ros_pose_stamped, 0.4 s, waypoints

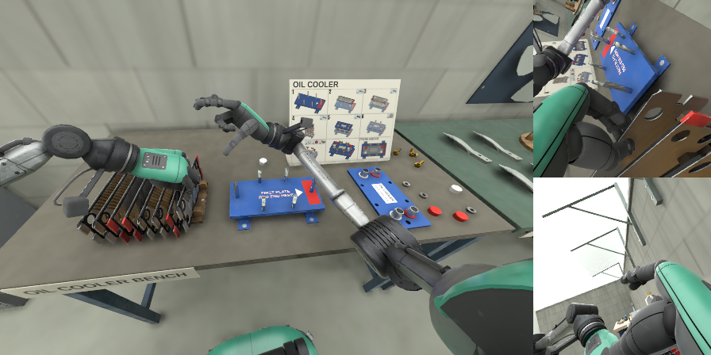R 509 -1 1101, -49 87 0, 64 36 68, 96, tips 15 -10 123, 24 104 125, 6 104 125, -10 40 66, -22 39 60. L 484 95 955, 35 -11 -93, 14 99 -6, 0, tips 15 -40 124, 24 -54 125, 7 -54 125, -10 -40 58, -21 -40 53. Base. Head -14 37. Camera 139 -20 1296, 69 -19 -70, -24 -97 3
right_pose: {position: {x: 0.5088, y: -0.0011, z: 1.1006}, orientation: {x: -0.109, y: -0.699, z: -0.556, w: 0.437}}
right_gripper: {position: 0.0960}
right_thumb: {thumb_x: 0.0151, thumb_y: -0.0105, thumb_z: 0.1233}
right_index: {index_x: 0.0236, index_y: 0.1036, index_z: 0.1250}
right_middle: {middle_x: 0.0060, middle_y: 0.1040, middle_z: 0.1253}
right_ring: {ring_x: -0.0101, ring_y: 0.0403, ring_z: 0.0664}
right_little: {little_x: -0.0216, little_y: 0.0392, little_z: 0.0599}
left_pose: {position: {x: 0.4835, y: 0.0949, z: 0.9546}, orientation: {x: 0.063, y: 0.980, z: -0.043, w: 0.181}}
left_gripper: {position: 0.0000}
left_thumb: {thumb_x: 0.0153, thumb_y: -0.0398, thumb_z: 0.1238}
left_index: {index_x: 0.0235, index_y: -0.0539, index_z: 0.1253}
left_middle: {middle_x: 0.0066, middle_y: -0.0538, middle_z: 0.1253}
left_ring: {ring_x: -0.0096, ring_y: -0.0403, ring_z: 0.0580}
left_little: {little_x: -0.0215, little_y: -0.0404, little_z: 0.0530}
base: {forward: 0.0000, left: 0.0000, turn_left: 0.000}
head: {pan: -0.245, tilt: 0.647}

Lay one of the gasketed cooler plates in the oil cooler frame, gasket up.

right_pose: {position: {x: 0.5095, y: -0.0015, z: 1.0999}, orientation: {x: -0.109, y: -0.699, z: -0.556, w: 0.437}}
right_thumb: {thumb_x: 0.0151, thumb_y: -0.0108, thumb_z: 0.1235}
right_index: {index_x: 0.0236, index_y: 0.1034, index_z: 0.1250}
right_middle: {middle_x: 0.0060, middle_y: 0.1042, middle_z: 0.1253}
right_ring: {ring_x: -0.0102, ring_y: 0.0405, ring_z: 0.0663}
right_little: {little_x: -0.0211, little_y: 0.0388, little_z: 0.0601}
left_pose: {position: {x: 0.5041, y: 0.0920, z: 1.0112}, orientation: {x: 0.058, y: 0.998, z: -0.027, w: -0.023}}
left_thumb: {thumb_x: 0.0171, thumb_y: -0.0556, thumb_z: 0.1171}
left_index: {index_x: 0.0223, index_y: -0.0464, index_z: 0.1222}
left_middle: {middle_x: 0.0058, middle_y: -0.0462, middle_z: 0.1217}
left_ring: {ring_x: -0.0106, ring_y: -0.0416, ring_z: 0.0567}
left_little: {little_x: -0.0215, little_y: -0.0416, little_z: 0.0507}
